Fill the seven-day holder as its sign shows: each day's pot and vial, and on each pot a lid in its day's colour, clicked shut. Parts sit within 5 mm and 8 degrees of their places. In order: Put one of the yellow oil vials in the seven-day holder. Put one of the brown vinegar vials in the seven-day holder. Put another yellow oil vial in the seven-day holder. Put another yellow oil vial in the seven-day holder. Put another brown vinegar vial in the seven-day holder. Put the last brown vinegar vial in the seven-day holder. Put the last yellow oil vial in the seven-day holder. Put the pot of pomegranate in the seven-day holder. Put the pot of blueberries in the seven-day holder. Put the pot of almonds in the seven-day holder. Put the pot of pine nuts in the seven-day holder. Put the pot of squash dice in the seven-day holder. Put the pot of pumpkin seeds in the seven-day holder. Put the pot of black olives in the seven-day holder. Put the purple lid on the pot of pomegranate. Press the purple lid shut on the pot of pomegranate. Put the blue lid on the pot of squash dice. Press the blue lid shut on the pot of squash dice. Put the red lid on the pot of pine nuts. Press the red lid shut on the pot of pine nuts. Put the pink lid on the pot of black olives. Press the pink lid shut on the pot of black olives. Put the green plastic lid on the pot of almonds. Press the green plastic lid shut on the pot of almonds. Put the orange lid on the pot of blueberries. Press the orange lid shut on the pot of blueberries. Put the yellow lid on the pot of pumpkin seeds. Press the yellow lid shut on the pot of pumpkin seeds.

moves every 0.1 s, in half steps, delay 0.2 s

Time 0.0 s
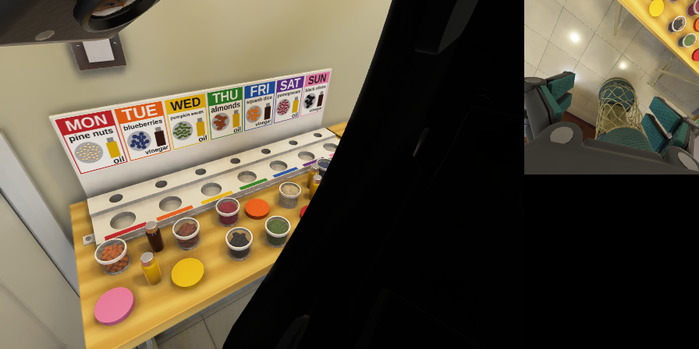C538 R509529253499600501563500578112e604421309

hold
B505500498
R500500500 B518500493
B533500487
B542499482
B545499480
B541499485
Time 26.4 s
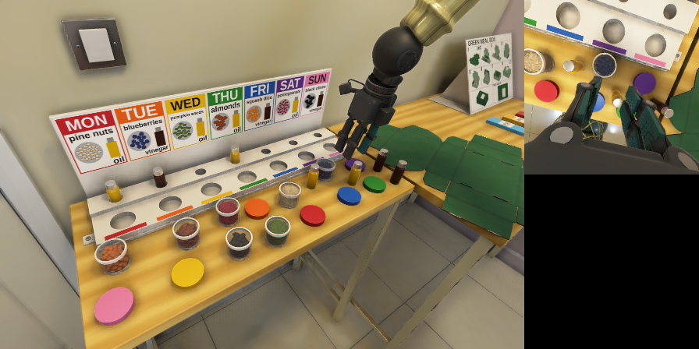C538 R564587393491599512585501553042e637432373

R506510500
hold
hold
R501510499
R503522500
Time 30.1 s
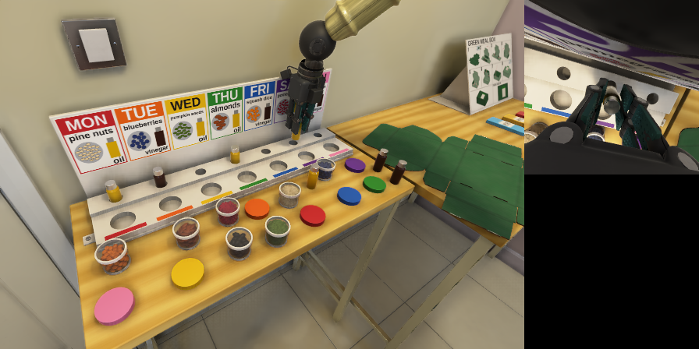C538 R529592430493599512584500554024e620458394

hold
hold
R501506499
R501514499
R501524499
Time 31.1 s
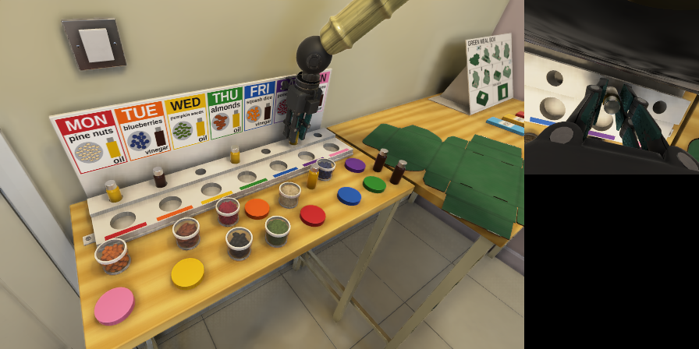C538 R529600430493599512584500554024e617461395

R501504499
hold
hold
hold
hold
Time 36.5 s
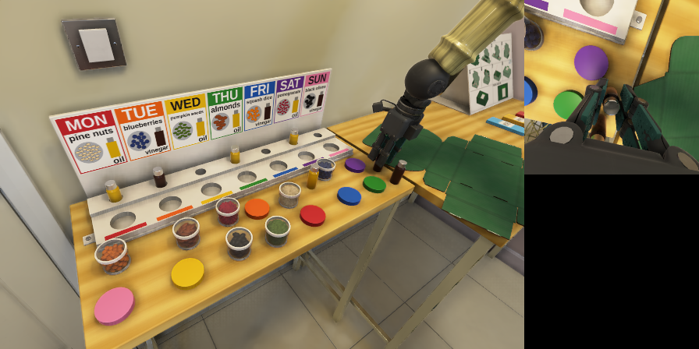C538 R590603410492599513584500554024e654443385

R440458551e517522518
R427470563e497532530
R420480571
R419486570
R419488570e455536532
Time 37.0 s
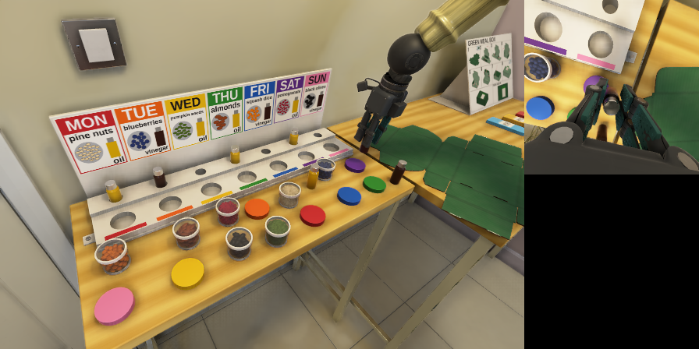C538 R576592422493599512584500554024e656448389

R420492568e454540534
R428500565
R438506554
R459512533
R478514515
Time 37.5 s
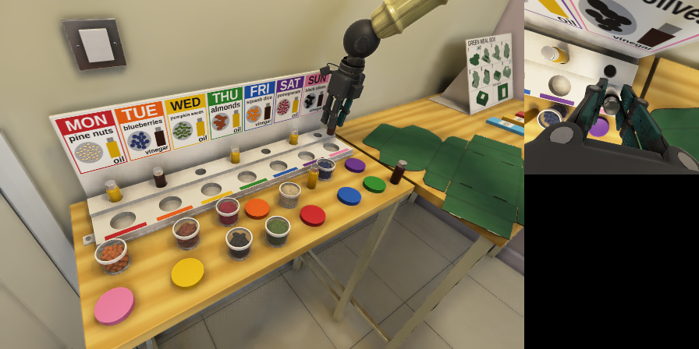C538 R555590440493599512584500554024e643457397

R493508505
hold
R501500499500500500500
hold
hold
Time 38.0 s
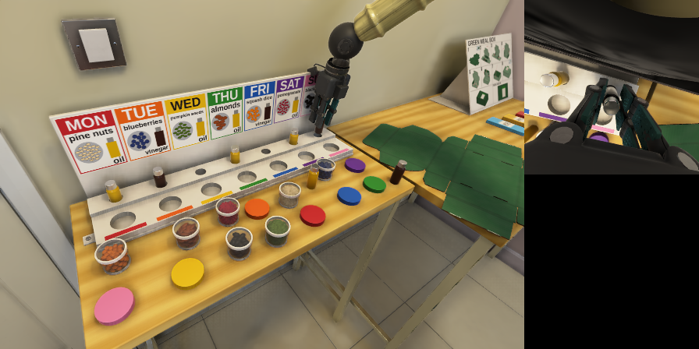C538 R550593444492599513584500554024e640459398

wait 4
R500504500
R500512500
R500524500e495514509
R499530499e493516510
R500528500
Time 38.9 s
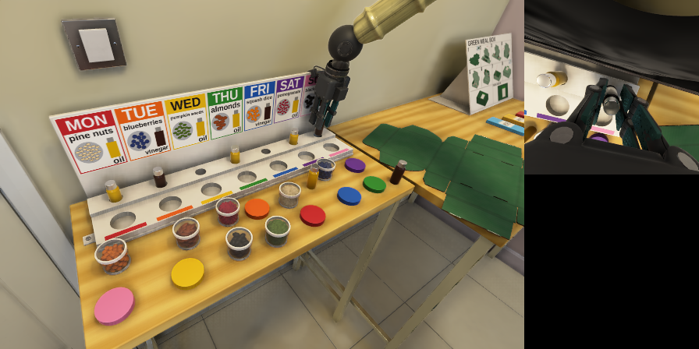C538 R551595444492599513584500554024e639460399

R500522500501500501500
R500514497
R500508497500500500517
hold
hold
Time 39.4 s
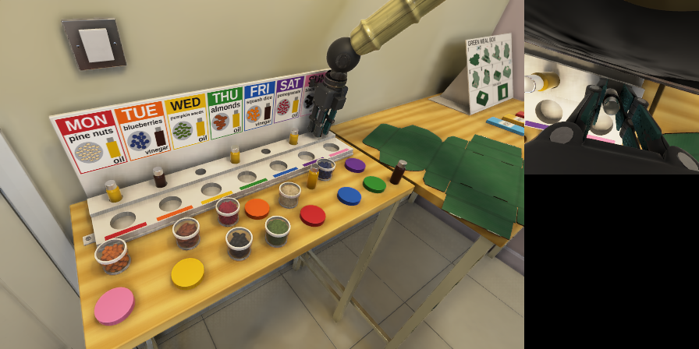C538 R551601444492599513584500554025e637463401

hold
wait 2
R499488499
R500474497
R504450496
R509434490e537470482
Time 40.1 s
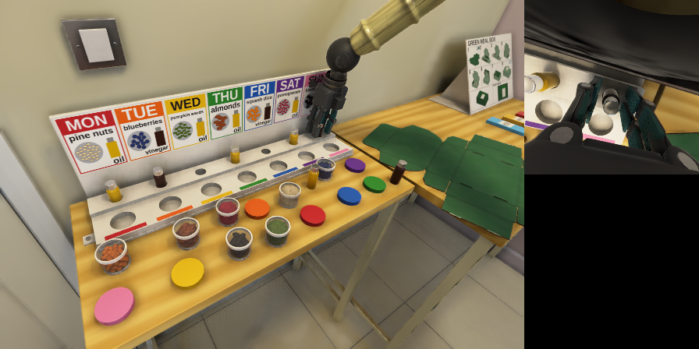C538 R550601444492599513584500554042e637463400

R528440469e548464476
R551460446e555458469
R564478431e555458466
R572492422e553458465
R575498422e549462463
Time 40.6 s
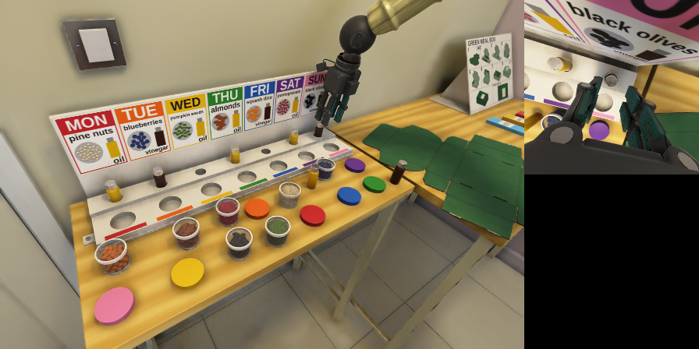C538 R559587436491599513584500554041e651451393

R575500422e549462461
R575500419e546464461
R575498419e543464458
R575498422e540466455
R574500424e537468455
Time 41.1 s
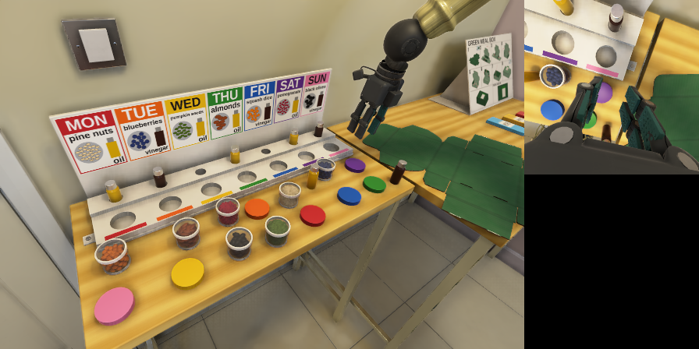C538 R577586417491599513584500554041e662443384

R566506430497500497500e528472460
R556512440e514478470
R536516460e501488484
R517516481e489496498
R507512493e489500503
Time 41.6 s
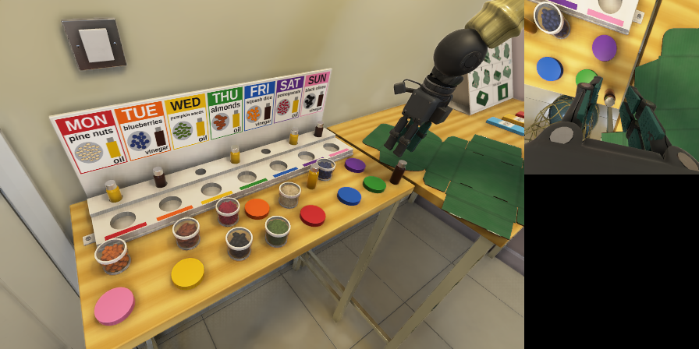C538 R596587398492599512584500554041e670434372

Re497502503
hold
hold
R499510501
R499522501
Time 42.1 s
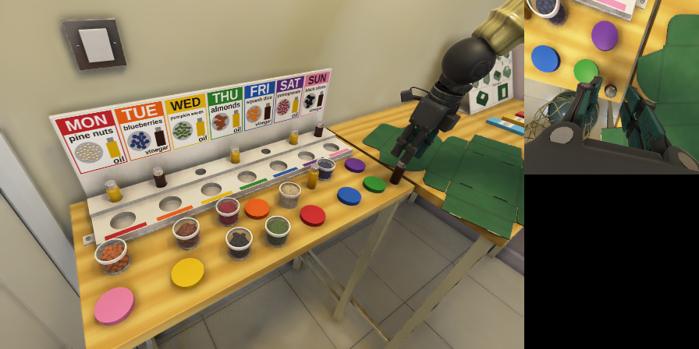C538 R599590395492599512584500554041e669433372

R499536501e457508518
R500546500e445512526
R500544500e446512524
R499536499e456512519
R499524499e474510514
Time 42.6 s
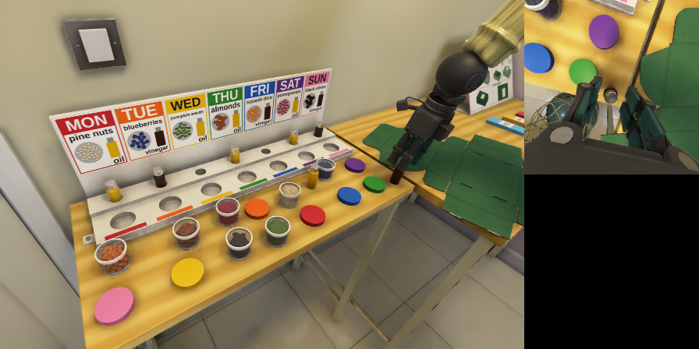C538 R598598396492599512584500554041e657436377

R500512500501500501479e486508509
R500506500e493504505
R500504497e496504502
Re499502501
hold
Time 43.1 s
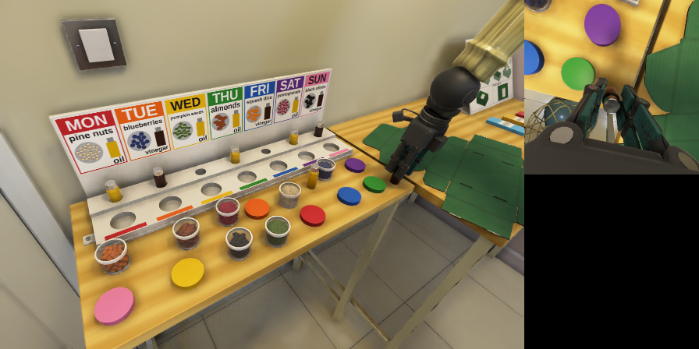C538 R598603396492599512584500554024e653437379

R500502500499500499495
hold
R500502500500500500500
hold
hold
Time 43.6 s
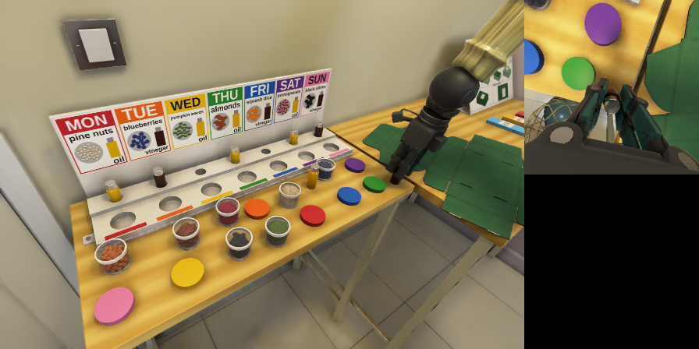C538 R598603395493599512584500554024e652437379

R497492500
R494480500
R480460504
R461448508e532490486
R436452515e517502499
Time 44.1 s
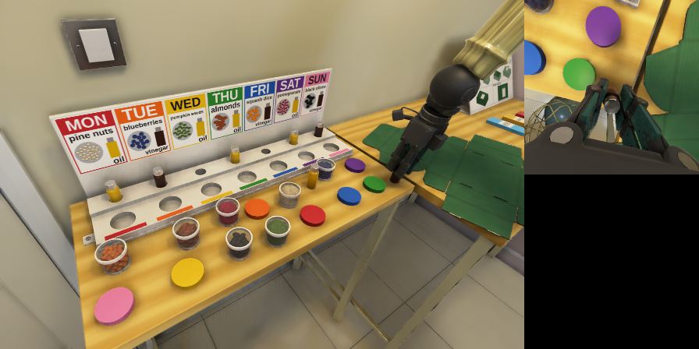C538 R598601396492599512584500554024e653436378

R415464520e486510512
R404476524e464514519
R401484524e450518523
R402490522e442520523
R401496524e436522523
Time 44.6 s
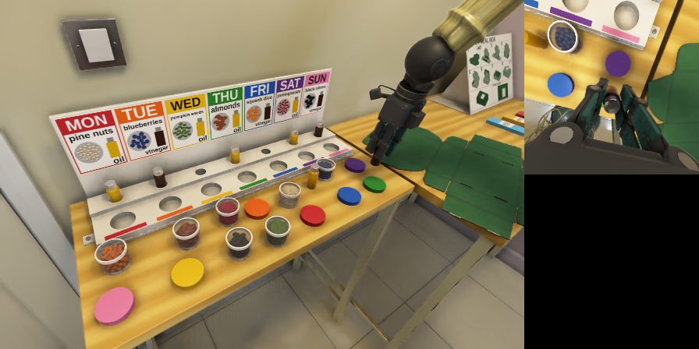C538 R576590401493599512584499554024e650437380

R401500524e433524521
R398500524e434526519
R399498522e434528519
R401498524e434528516
R401500524e431530514
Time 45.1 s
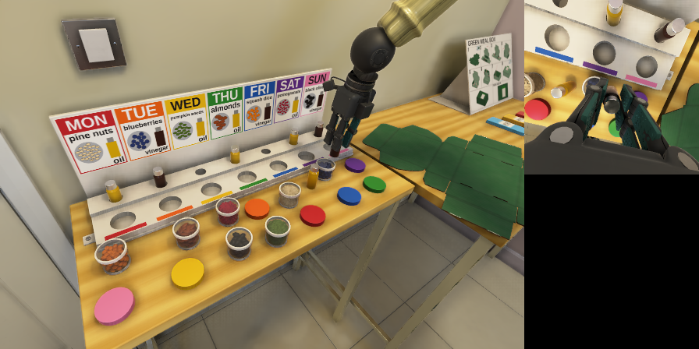C538 R552589406493599512584500554024e635443384

R401500524e433532512
R401498524e433534509
R404500524e433536509
R413506522e438534506
R427512518e446532506
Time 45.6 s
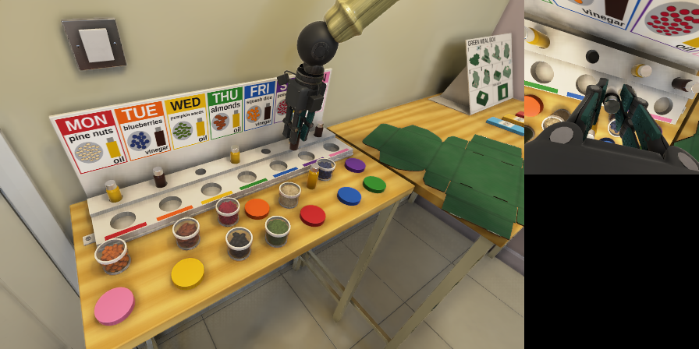C538 R521589413493599512584500554024e612454389

R455516511
R479516505
R494510500
R500502500
hold
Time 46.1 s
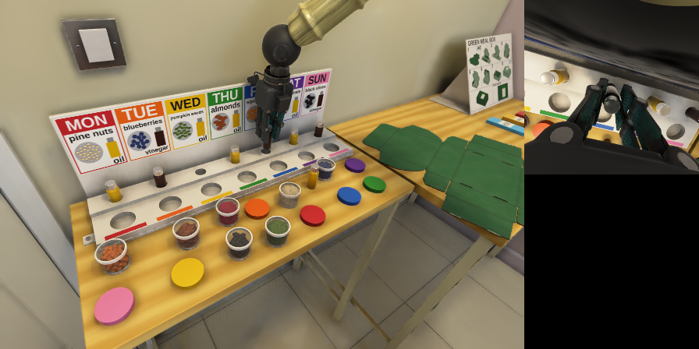C538 R507592416493599512584500554024e603460390

hold
R500506500
R499514499
R500524497
R501530499
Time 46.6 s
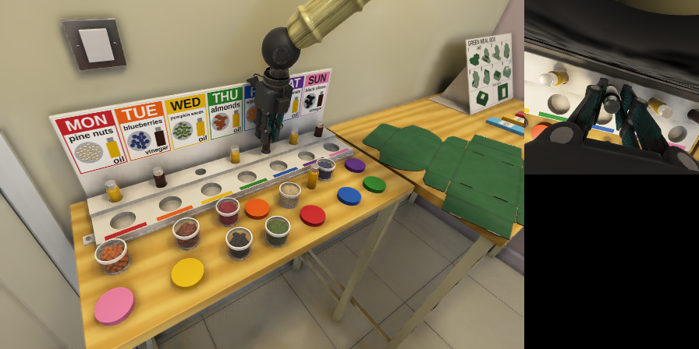C538 R507594416492599512584500554024e602460390

R500528500
R500522500
R500514500
R500508500500500500518e499508504
Re500506503
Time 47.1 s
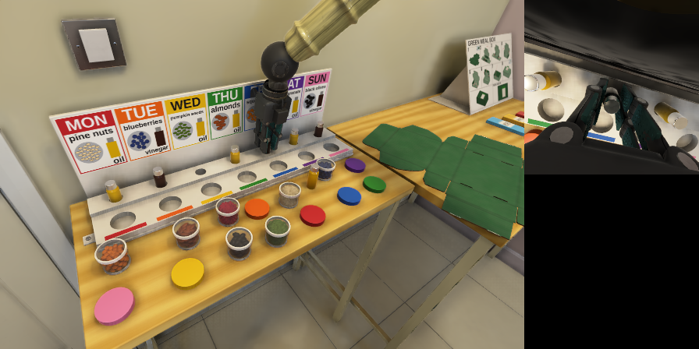C538 R507601416492599512584500554024e599463390

hold
hold
R500500497
hold
hold
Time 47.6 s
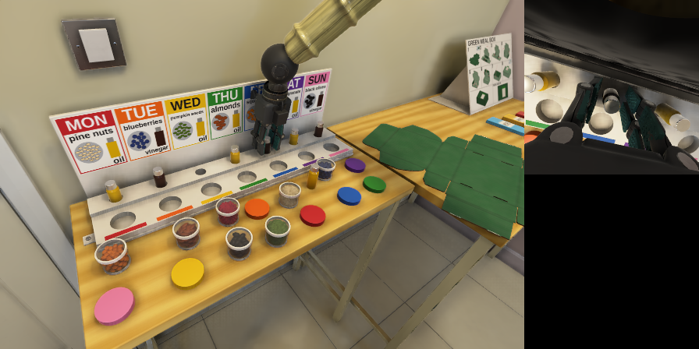C538 R507601417492599512584500554042e599464391

hold
R500488500
R500474500
R501454496e521478495
R508442491e531470493
R528444472500496500500e542458486
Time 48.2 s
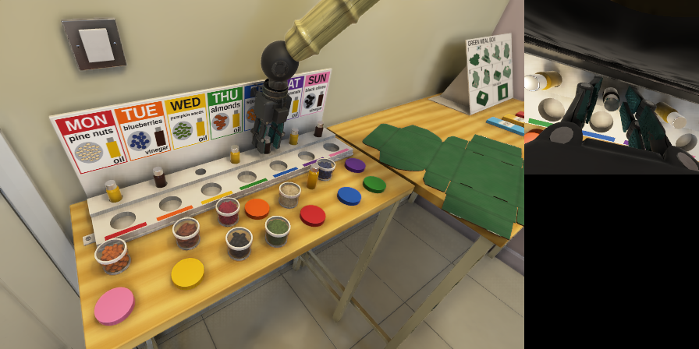C538 R507599417492599512584500554042e600462390

R550458451500494500500e549452482
R565474437500490500500e551450479
R571486430500488500500e550454477
R574494427500486497500e547458478
R573498428500486497500e543462479
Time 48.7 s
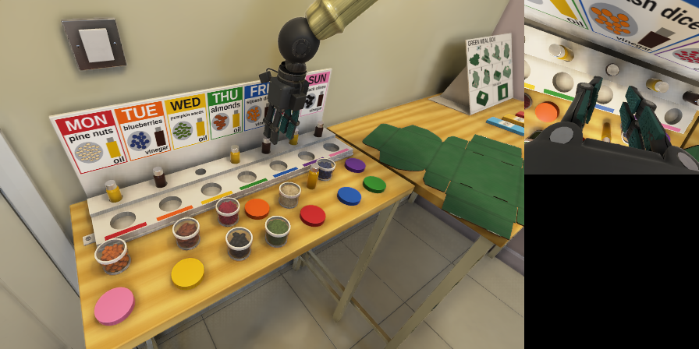C538 R519586405491599512581500559042e614448385

R566506436499488499500e533470481
R554512446499492499500e520478483
R534516466499494499500
R515516484
R505512494
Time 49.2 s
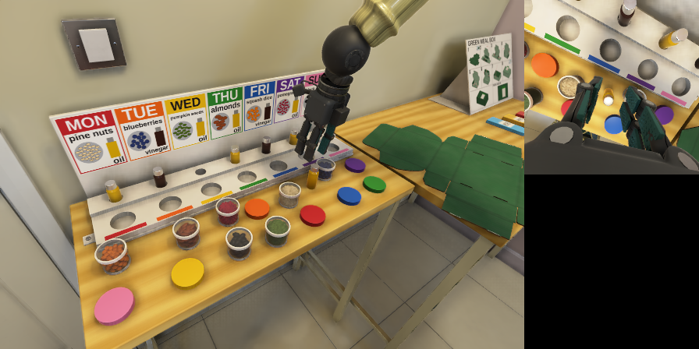C538 R536587389490599511575500566042e621441380

hold
hold
hold
R500510500
R500522500
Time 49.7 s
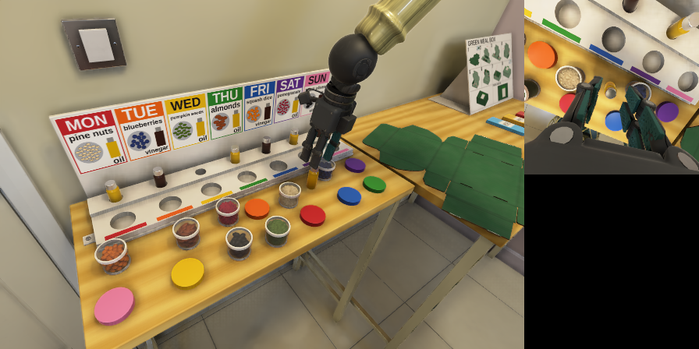C538 R538590387490599511574500567042e621441379

R500536500
R500544500e463516505
R499544499e463518505
R499536499e469514502
R501524499e477508501
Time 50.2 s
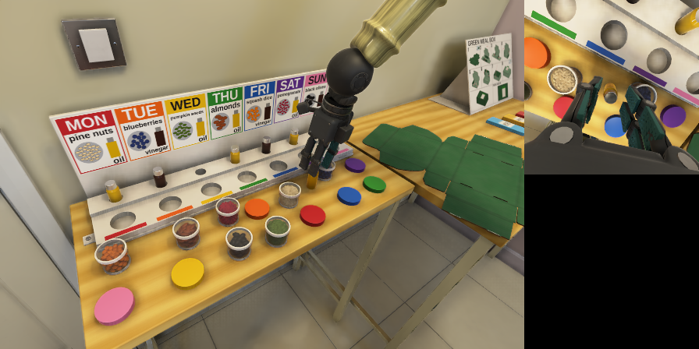C538 R538598387491599511574500568042e613444380

R501514499500500500479e484504499
R500508500e490502499
R500504500e496502499
Re499500499
hold
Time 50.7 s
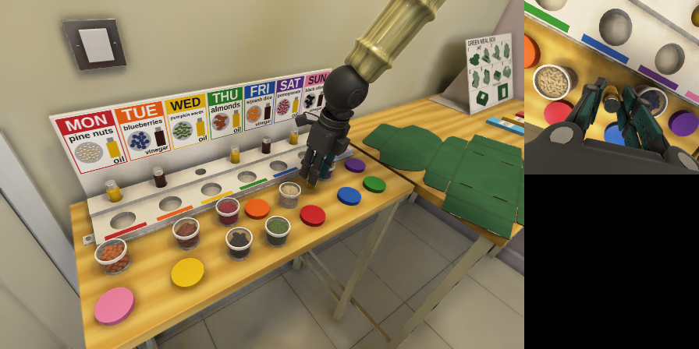C538 R538603387491599510574500568024e609446380

R499502499500500500496
hold
R500500500
R497490500e510498501
R492478500e516494501
R472466499e513496501
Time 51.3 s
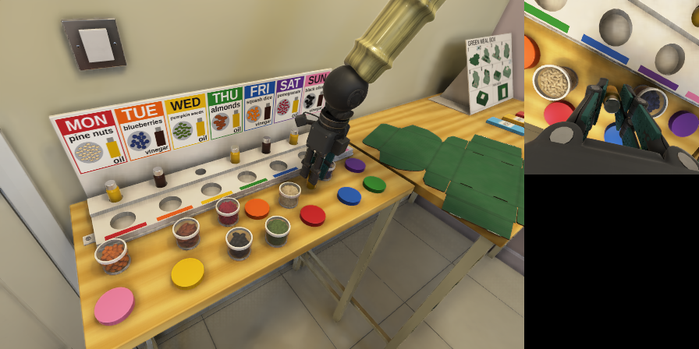C538 R538603387491599510574500568024e609446380

R446460500e501502501
R421464501500502500500e480510504
R405474504e460518502
R398482503501502501500e446524500
R395484503501504501500e440528498
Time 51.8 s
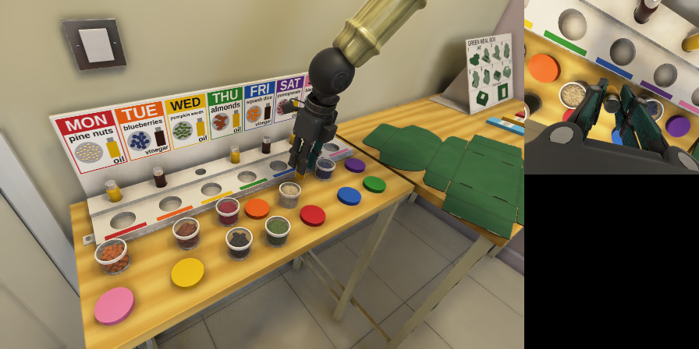C538 R524594387491599510574500567024e607447381

R395486503e439530493
R395488503e439532493
R397488504501504501500e437532492
R397486504
R397490501500502503500
